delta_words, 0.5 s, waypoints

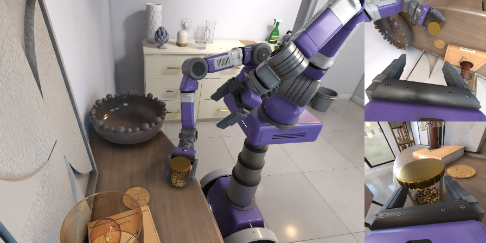R 33 677 627, -19 17 -97, -98 0 19, 94. L 134 342 580, -57 79 23, 12 36 -93, 94. Camera 725, 4 56 83, 100 -7 0

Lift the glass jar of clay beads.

R near 1 cw 1 close 46 L right 0
